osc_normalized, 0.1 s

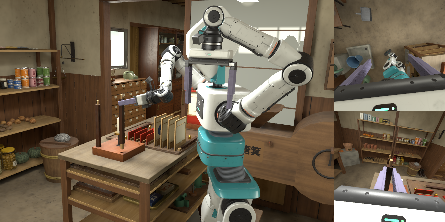R 517 -157 312, 83 -50 -26, -52 -86 0, 19. L 179 400 431, 0 0 -100, 87 -50 0, 128. Base. Camera 344 1310 604, -4 -97 -22, -100 3 3

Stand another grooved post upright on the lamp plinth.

[0.000, 0.001, -0.025, -0.001, -0.004, 0.001, 1.00, 0.000, 0.000, 0.000, 0.000, 0.000, 0.000, -1.00, 0.000, 0.000, 0.000]
